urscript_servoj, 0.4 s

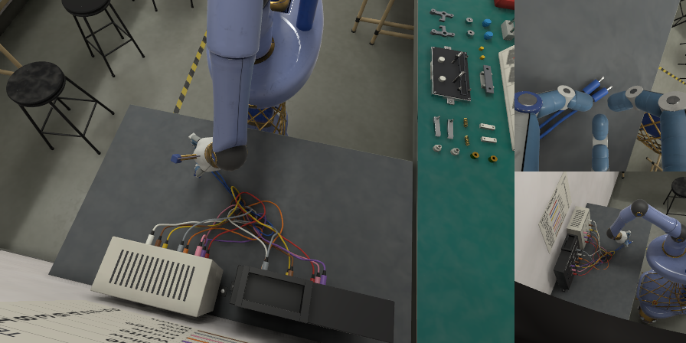R joints -12 44 -4 114 151 -49 37, 392 -56 56, -31 -46 -83, -95 14 27, 19, tips 0 -18 132, 15 9 132, -15 9 132. Torso joints 574. Base. Camera 727 165 809, -39 -7 -92, -22 98 2
servoj([-0.2034, 0.7657, -0.0698, 1.9959, 2.6345, -0.8611, 0.6473])
rq_move(221)
set_thumb([0.000, -0.018, 0.132])
set_index([0.015, 0.009, 0.132])
set_middle([-0.015, 0.009, 0.132])
set_torso([0.574])
set_base([0.000, 0.000, 0.0000])

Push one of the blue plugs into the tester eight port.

servoj([-0.1338, 0.8229, -0.0026, 1.9840, 2.5838, -0.8341, 0.6942])
set_thumb([0.000, -0.017, 0.133])
set_index([0.016, 0.009, 0.132])
set_middle([-0.016, 0.009, 0.133])
set_base([0.000, 0.000, -0.0001])
